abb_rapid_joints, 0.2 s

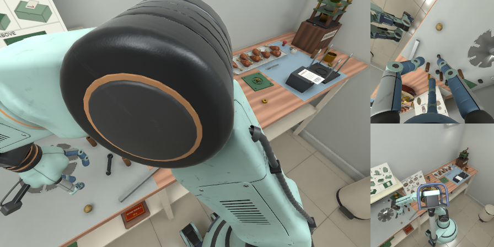R joints -48 21 92 -14 66 42, 345 340 183, 2 -14 -99, 98 21 -1, 44, tips 0 -27 147, 13 14 156, -39 22 147. Torso joints 268. Base. Head -32 52. Camera 37 170 650, 52 -33 -79, -53 -85 0
MoveAbsJ [-48.0,21.4,92.3,-13.7,66.3,41.9], vmax, fine, tool0;
g_MoveTo 44.1;
Set_thumb [0.0,-26.5,146.6];
Set_index [12.9,13.6,155.7];
Set_middle [-39.0,22.3,146.8];
Set_torso [267.8];
Set_base [0.0,0.0,0.0];
Set_head [-32.0,51.9];

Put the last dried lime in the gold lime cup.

MoveAbsJ [-47.9,21.3,92.5,-13.6,66.3,41.8], vmax, fine, tool0;
g_MoveTo 44.2;
Set_thumb [0.0,-26.6,146.6];
Set_index [12.1,13.3,155.6];
Set_middle [-39.4,22.5,146.8];
Set_base [-2.6,14.3,0.0];
